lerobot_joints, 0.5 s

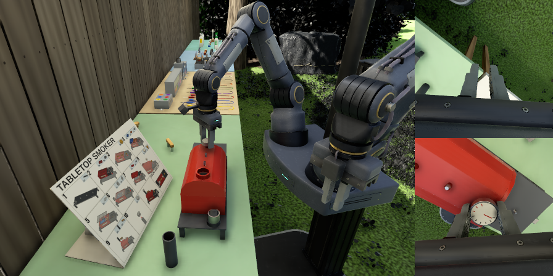R joints -26 33 -1 100 -21 58 -162, 435 -61 212, 0 0 -100, 34 -94 0, 38. L joints 17 -12 -7 114 -21 71 2, 272 388 298, 0 0 -100, -34 94 0, 16. Torso joints 575. Base. Camera 618 729 675, -20 -85 -48, -97 23 -1
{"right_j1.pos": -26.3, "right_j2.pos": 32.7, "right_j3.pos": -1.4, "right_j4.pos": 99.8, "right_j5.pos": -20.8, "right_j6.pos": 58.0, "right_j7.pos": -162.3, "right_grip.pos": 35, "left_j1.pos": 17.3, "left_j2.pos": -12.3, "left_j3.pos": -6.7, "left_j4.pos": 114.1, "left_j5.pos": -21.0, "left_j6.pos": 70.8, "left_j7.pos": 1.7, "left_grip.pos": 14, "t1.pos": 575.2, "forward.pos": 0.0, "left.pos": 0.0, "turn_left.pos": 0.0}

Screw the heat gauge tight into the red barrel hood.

{"right_j1.pos": -34.2, "right_j2.pos": 33.4, "right_j3.pos": -12.1, "right_j4.pos": 99.5, "right_j5.pos": -14.1, "right_j6.pos": 57.0, "right_j7.pos": -123.7, "right_grip.pos": 26, "left_j1.pos": 17.3, "left_j2.pos": -12.3, "left_j3.pos": -6.7, "left_j4.pos": 114.0, "left_j5.pos": -21.0, "left_j6.pos": 71.0, "left_j7.pos": 1.7, "left_grip.pos": 14, "t1.pos": 574.5, "forward.pos": 0.0, "left.pos": -0.1, "turn_left.pos": 0.0}
